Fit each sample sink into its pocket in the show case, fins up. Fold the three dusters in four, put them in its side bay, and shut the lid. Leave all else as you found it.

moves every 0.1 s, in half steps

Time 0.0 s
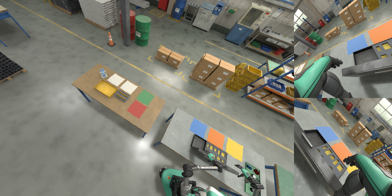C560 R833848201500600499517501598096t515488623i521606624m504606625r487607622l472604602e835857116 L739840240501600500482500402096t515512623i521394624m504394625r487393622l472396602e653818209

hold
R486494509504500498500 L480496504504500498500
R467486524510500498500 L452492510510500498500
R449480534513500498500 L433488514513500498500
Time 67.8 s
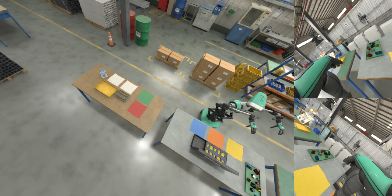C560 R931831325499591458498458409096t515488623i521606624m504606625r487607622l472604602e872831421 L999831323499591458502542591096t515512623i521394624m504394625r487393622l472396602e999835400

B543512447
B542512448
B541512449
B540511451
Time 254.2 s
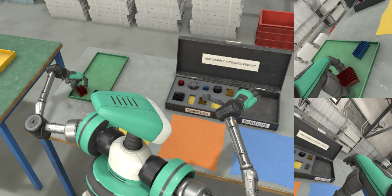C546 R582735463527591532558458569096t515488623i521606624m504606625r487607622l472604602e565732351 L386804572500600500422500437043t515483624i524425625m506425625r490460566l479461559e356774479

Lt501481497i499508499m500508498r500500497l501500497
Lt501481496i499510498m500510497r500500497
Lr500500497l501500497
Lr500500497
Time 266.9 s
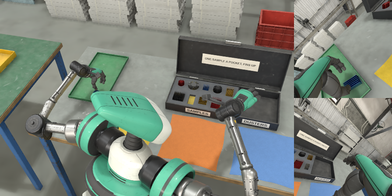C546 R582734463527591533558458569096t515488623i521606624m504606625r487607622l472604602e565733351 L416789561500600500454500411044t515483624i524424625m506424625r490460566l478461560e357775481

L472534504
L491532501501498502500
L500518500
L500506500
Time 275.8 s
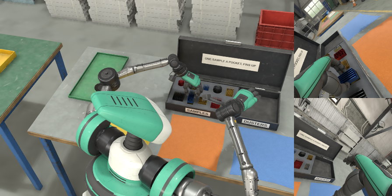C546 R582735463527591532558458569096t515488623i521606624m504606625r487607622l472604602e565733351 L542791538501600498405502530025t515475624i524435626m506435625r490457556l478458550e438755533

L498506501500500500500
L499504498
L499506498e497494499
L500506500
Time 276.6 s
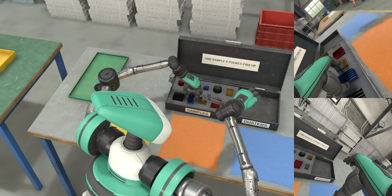C546 R582735463527591532558458569096t515488623i521606624m504606625r487607622l472604602e565732351 L542794538501600498405502530025t515475624i524435626m506435625r490457556l478458550e438755533

L499506498
L499506498
L500504500t501482495i498510497m500508498
L500502500
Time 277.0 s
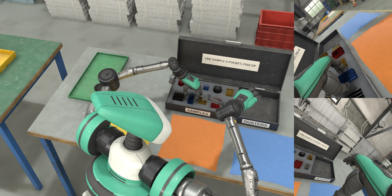C546 R582735463527591532558458569096t515488623i521606624m504606625r487607622l472604602e565732351 L542796538501600498405502530025t515475624i524435626m506435626r490457556l478458550e437756533

hold
hold
Lt501490498i499506499m500504499
Lt500499500i500501500m500501500
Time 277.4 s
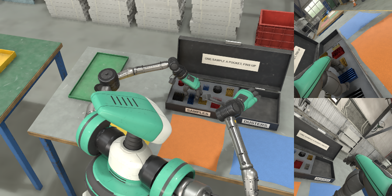C546 R582735463527591532558458569096t515488623i521606624m504606625r487607622l472604602e565732351 L542796538501600498405502530026t515476625i523435626m506435626r490457556l478458550e437756533

Lt500501500i500499500m500499500
Lt500501500i500498500m500498500
Lt500501500i500498500m500497500
Lt500502500i500497500m500497500
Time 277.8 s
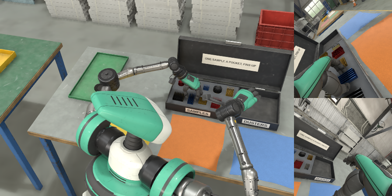C546 R582735463527591532558458569096t515488623i521606624m504606625r487607622l472604602e565732351 L542796538501600498405502530030t515478625i524433626m506433626r490457556l478458550e437756533

Lt500504500i500495500m500493500r500501502l500501501
Lt500503500r500502506l501502505
Lt500501500m500496500r500501504l500502504
Lt500498500m500497500l501501506
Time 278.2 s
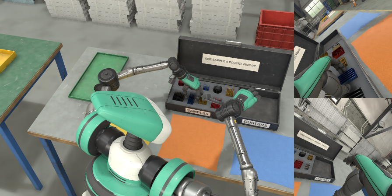C546 R582734463527591532558458569096t515488623i521606624m504606625r487607622l472604602e565732351 L542796538501600498405502530037t515480625i524428626m506429625r490459561l478460555e437756533

Lr500502504
Ll501501504
Ll500500502
Lr500500502l500500501
hold
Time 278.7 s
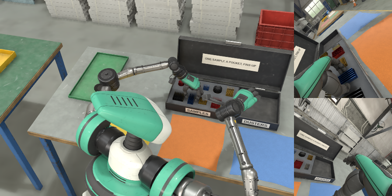C546 R582735463527591532558458569096t515488623i521606624m504606625r487607622l472604602e565732351 L542796538501600498405502530036t515479625i524428626m506428625r490461565l479461559e437756533

L500492500t500504500i500496500m500493500r500499501
L500476500t500507500i500493500m500488500
L500454500500498500500m500492500
L499438498500494500500m500498500
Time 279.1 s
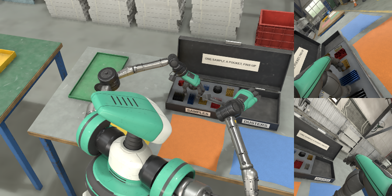C546 R582735463527591532558458569096t515488623i521606624m504606625r487607622l472604602e565733351 L542789538501600498404502529050t515485625i524422626m506418625r490460566l479461559e438755533

L497438499500488500500i500499499m500502500
L496450498501480502500
L493464497501474502500e485466496
L493470497501470502500
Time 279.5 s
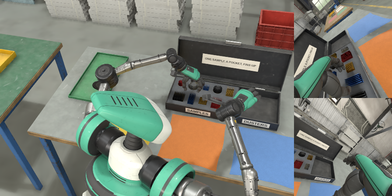C546 R582734463527591532558458569096t515488623i521606624m504606625r487607622l472604602e565732351 L541779537501600498401501513050t515485625i524421625m506420625r490460566l479461559e436748532

L493470497503468501500
L492472496503468501500
L493472497500468500500
L493476497500472500500
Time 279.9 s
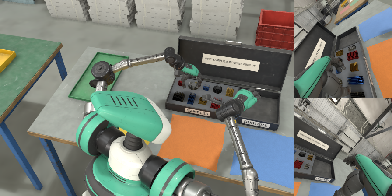C546 R582735463527591532558458569096t515488623i521606624m504606625r487607622l472604602e565732351 L539774537501600499401501489050t515485625i524421625m506420625r490460566l479461559e433743531

L494482499501478502500
L496486498501484502500
L499490498500490500500
hold
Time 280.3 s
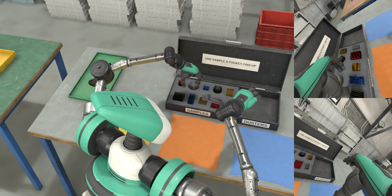C546 R582735463527591532558458569096t515488623i521606624m504606625r487607622l472604602e565732351 L539771536500600500402500479050t515485625i524421625m506420625r490460566l479461559e432740531

hold
hold
B498501503
B489503511
B476507523
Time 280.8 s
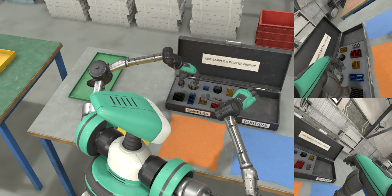C546 R579736465526591533557458571096t515488623i521606624m504606625r487607622l472604602e565732351 L535772537499600499403499477050t515485625i524421625m506420625r490460566l479461559e429740529

B463510536
L487490494502500499500 B453513547
B445514554
B440515558
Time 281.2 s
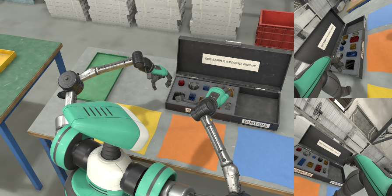C546 R551735469521591536546458578096t515488623i521606624m504606625r487607622l472604602e555732355 L496771534500600500407500463050t515485625i524421625m506420625r490460566l479461559e397740513

B439515560
B442514558
B447513553
B455512545
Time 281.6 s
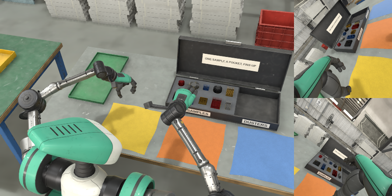C546 R519734468515591540532458585096t515488623i521606624m504606625r487607622l472604602e542732357 L454771523500600500415500448050t515485625i524421625m506420625r490460566l479461559e360740486

L506502501 B466509535
B478506522
B491503509
hold
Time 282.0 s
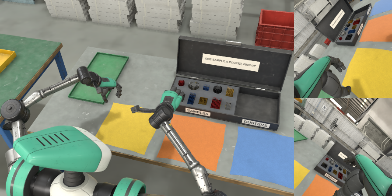C546 R509734466513591540527458586096t515488623i521606624m504606625r487607622l472604602e537732357 L441771518500600500418500443050t515486625i524421625m506420625r490460566l479461559e345740472

hold
hold
hold
hold
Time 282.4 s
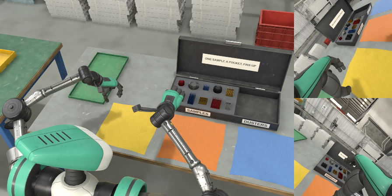C546 R509734467513591540528458586096t515488623i521606624m504606625r487607622l472604602e537732357 L442771519500600500417500444050t515486625i524421625m506420625r490460566l479461559e346740473

hold
hold
hold
hold
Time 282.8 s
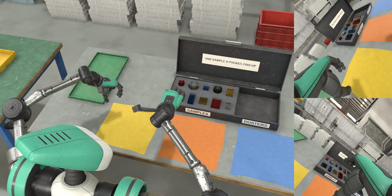C546 R509735467512591540528458586096t515488623i521606624m504606625r487607622l472604602e537732357 L442771519500600500417500444050t515486625i524421625m506420625r490460566l479461559e346740473

hold
Rr500499500
Ri501500500m501500500r500480501l501492504
Ri502500500m502500500r501448487l503463506
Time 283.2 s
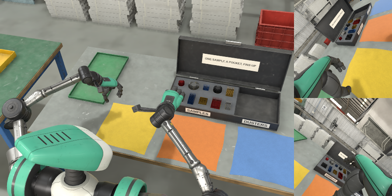C546 R509735467512591540528458586096t515488623i522605624m505606625r488592623l473598605e537732357 L442771519500600500417500444050t515486625i524421625m506420625r490460566l479461559e346740473

Ri502500500r502439457l507440486
Rr502461448l506449460
Rr502488463l507477456
Rr501499489l501497473
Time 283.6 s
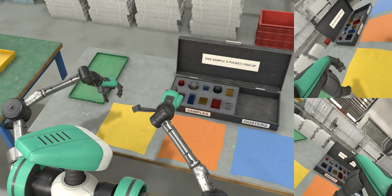C546 R509735467512591540528458586096t515488623i523606624m506606625r490540569l479539566e537732357 L442771519500600500417500444050t515485625i524421625m506420625r490460566l479461559e346740473

Rr500500498l500500490
R498502501t500502501i500494501m500497500r500500497l500500496 Lt500499500
R493514507497500502500t500508501i500489501m500492500 L496504498500494500500i500501500m500501500
R487530516494500502500t500511501i500486500m500488500 L493512497500488500500
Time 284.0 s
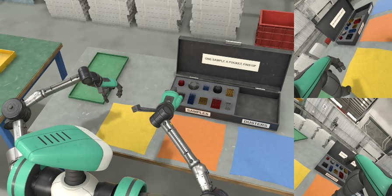C546 R508737468512591539528460587090t515493624i523596625m506600625r490540567l479539560e537732358 L441772518500600500419500441049t515485625i524422625m506421625r490460566l479461559e345740473

R479548526489500502500t500513501i501488500m500488500 L488518496500484500500m500501500
R474562534486500504500t500512500i501488500m500488500 L485522496500478500500
R469568537486500504500t500512500i500489500m500488500 L482524495500476500500
R469568537486500504500t500511500i500495500m501488500 L482524495500476500500
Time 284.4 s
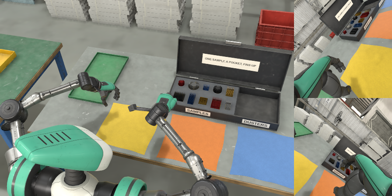C546 R503750475510595529529469591058t515509624i524581625m506584625r490540566l479539560e534725363 L438777518500600500430500429048t515485625i524422625m506421625r490460566l479461559e342740472

R469568537486500504500t500504500i500496500m501495500 L484524494500476500500
R472568538484500506500t500503500m500496500 L484524494502474499500
R472568538484500506500t500498500i499500500m500499500 L484526494501474502500
R471568536486498504500t500505500i500497500m500496500r500500499l500500499 L484524494500476500500e494492494
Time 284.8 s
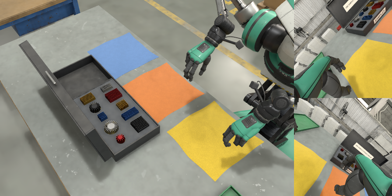C549 R549708452485598489422481440052t515512625i523579625m506579625r490540566l479539560e583660560 L582725389500600500593500537048t515485625i524422625m506421625r490460566l479461559e686683373

R504568454507500488500t500502500i500499500m500499500l500501500 L517524496500476500500e509496499
R504568454507500488500t500505500i500498500m500498500e470500436 L517524494500476500500e505500498
R504568452509500489500t500501500i500501500m500501500l500500501e459520436 L517526494500476500500
R502568453509500489500e454534438 L515526495500476500500
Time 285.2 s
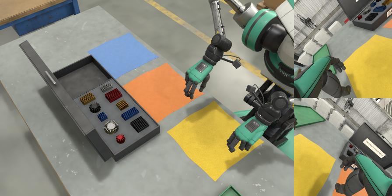C549 R551724442494600496421493439046t515516625i524578625m506578625r490540566l479539560e577659546 L585731388499600500585500553048t515485625i524422625m506421625r490460566l479461559e687683373

R502570458508500490500e456542443 L512532496498480499500
R502568464506500491500r500500501e459546451 L510538497498486499500
R503568477505500493500e466546467 L506546500501492498500
R500560489e478534480 L504544501500496500500
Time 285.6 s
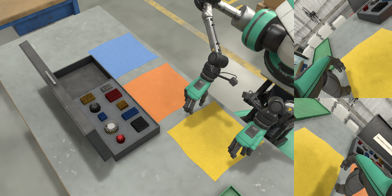C549 R551738436500600501421500439047t515516625i524578625m507578625r490540566l479539560e568669535 L587739388500600500579500561048t515485625i524422625m506421625r490460566l479461559e687685372

R499548497e483530493 L502538501
R500530500e485530500 L502526501
R502516501e490518503 L502512501
Re497504501 L500502500
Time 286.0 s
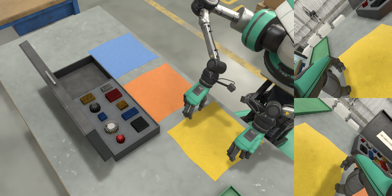C549 R551744435500600500421500439047t515516625i524578625m507578625r490540566l479539560e565674534 L587744387500600500579500561048t515485625i524422625m506421625r490460566l479461559e686687372

hold
hold
R500510500 L501510503
R502522501497500501500 L503522503499500502500
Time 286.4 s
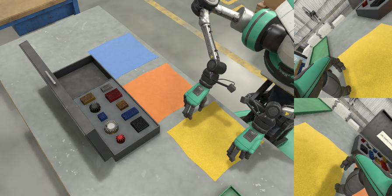C549 R551746435500600500421500439047t515516625i524578625m507578625r490540566l479539560e565674533 L587746388500600500579501561048t515485625i524422625m506421625r490460566l479461559e686687372

R503528503 L505528504
R501524503 L504524501499500504500
R500514500499500502500 L502514501
hold
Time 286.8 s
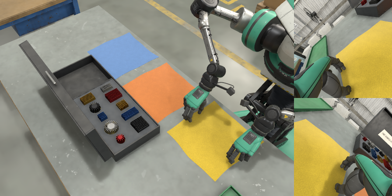C549 R551750435499600499421498439047t515516625i524578625m507578625r490540566l479539560e565676533 L588750388498600499579502561048t515485625i524422625m506421625r490460566l479461559e687690371

R502500501
hold
hold
R500502500 L500502500
R500504500 L500504500
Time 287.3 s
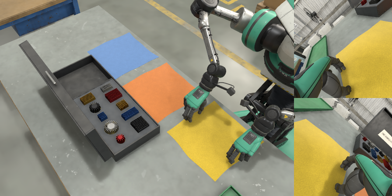C549 R551750436499600499421498439047t515516625i524578625m507578625r490540566l479539560e565676533 L588750388498600499579502561048t515485625i524422625m506421625r490460566l479461559e687690371

R500504500 L502504501
R500504500 L502504501
R500504500 L500504500
R500506500 L500504500
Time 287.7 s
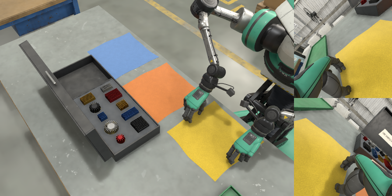C549 R551752435499600499421498439047t515516625i524578625m507578625r490540566l479539560e564676533 L588751388498600499579502561048t515485625i524422625m506421625r490460566l479461559e687690371

R500506500 L500506500
R500504500
R500506500t500499500
L500504500
hold
Rt500499500 Lt500500499
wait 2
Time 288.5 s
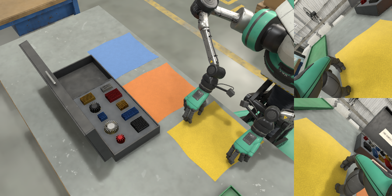C549 R552752435499600499421499439047t515516624i524578625m507578625r490540566l479539560e564677532 L588752388498600499579502561049t515485624i524422625m506421625r490460566l479461559e686690371

Rt500502500i500497500m500497500 Lt500497500i500502500m500503500
Rt500504500i500495500m500495500 Lt500495501i500505500m500505500
Ri500495500m500495500 L500504500m500505500
Rt500504500i500495500m500495500 Li500504500m500505500
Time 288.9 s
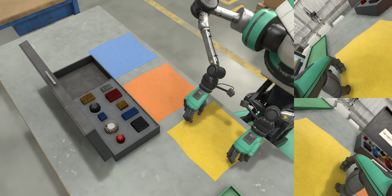C549 R552752436499600499421499439040t515518624i524573625m506573625r490540566l479539560e564677532 L588751388498600499579502561041t515483625i524427625m506426625r490460566l479461559e686690371

Rt500504500i500495500m500495500 Lt500495500i500504500m500505500
Rt500504500i500495500m500495500 Li500504500m500505500
Rt500504500i500495500m500495500 Lt501495500i500504500m500505500
Rt500505500i500495500m500495500 Lt501494500i500504500m500505500
